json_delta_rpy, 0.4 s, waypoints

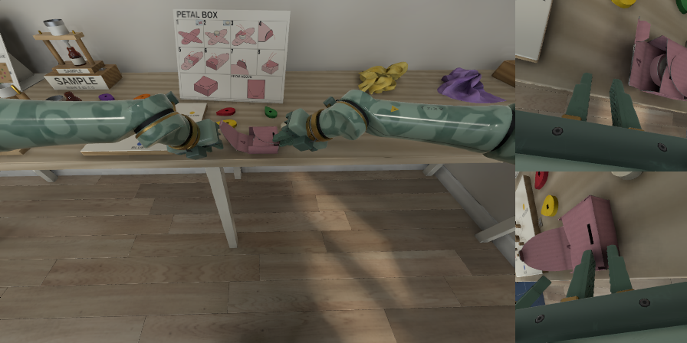R 654 -74 42, 50 55 -67, 0 -78 -63, 17. L 628 110 44, 59 -25 -77, -1 -95 31, 24. Base. Head -1 48. Camera 236 -2 379, 67 -1 -75, -2 -100 0

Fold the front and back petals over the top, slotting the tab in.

{"right": {"position": {"x": 0.5, "y": -0.4, "z": -1.8}, "rotation": {"roll": -0.2, "pitch": 0.2, "yaw": -0.1}}, "left": {"position": {"x": 32.6, "y": -11.5, "z": 3.0}, "rotation": {"roll": -2.0, "pitch": 0.2, "yaw": 0.0}}, "base": {"forward": -0.1, "left": -0.1, "turn_left": 0.0}, "head": {"pan": 0.1, "tilt": -0.1}}
